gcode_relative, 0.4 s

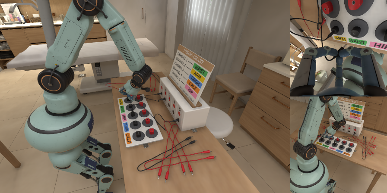R 294 57 104, -28 57 -77, -68 -69 -26, 7, tips 0 -11 133, 9 5 129, -10 8 133. Base. Camera 232 -704 612, 18 80 -57, 97 -24 -2

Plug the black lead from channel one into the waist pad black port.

G91 G1 X-0.1 Y-3.2 Z-19.5 A0.4 B2.5 C1.0 S0.0
M100 (thumb) 0.0 -0.9 0.8
M100 (index) 1.9 -0.1 0.8
M100 (middle) -1.3 1.0 1.0
